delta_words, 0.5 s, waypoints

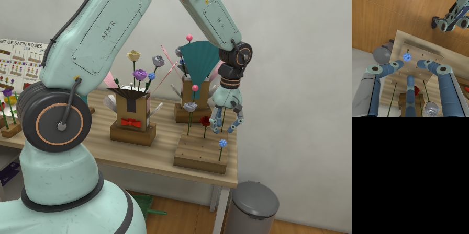R 185 432 749, 0 100 0, -93 0 36, 36, tips 0 -26 147, 22 13 147, -23 13 146. Base. Camera 570, 3 47 88, 100 -7 0

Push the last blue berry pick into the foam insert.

R right 8 down 57 near 3 tipaway 0t500499500i501500500m499500500
